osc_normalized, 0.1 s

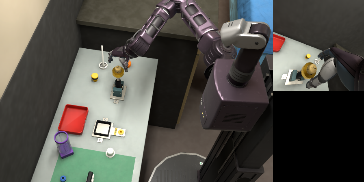R 449 -288 215, 0 0 -100, 81 -58 0, 77, tips 13 -6 104, 20 84 105, 5 85 105, -8 34 56, -18 33 50. Base. Camera 370 616 1294, -1 -58 -81, -100 -5 4

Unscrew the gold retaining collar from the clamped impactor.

[-0.001, -0.002, -0.052, 0.001, 0.000, 0.098, -0.92, 0.000, 0.000, 0.000, 0.000, 0.000, 0.000, 0.000, 0.000, 0.000, 0.000, 0.000, 0.000, 0.000, 0.000, 0.000, 0.000, 0.000, 0.000]
